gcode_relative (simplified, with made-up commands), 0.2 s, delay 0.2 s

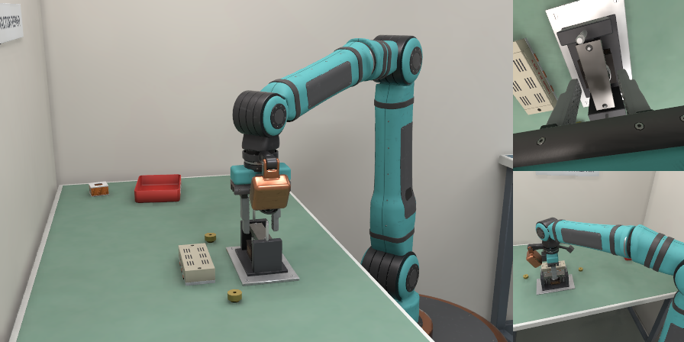R 487 400 943, 0 0 -100, -100 -8 0, 48. Camera 650 1530 1359, -13 -96 -26, -99 14 0

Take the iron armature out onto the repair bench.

G4 P0
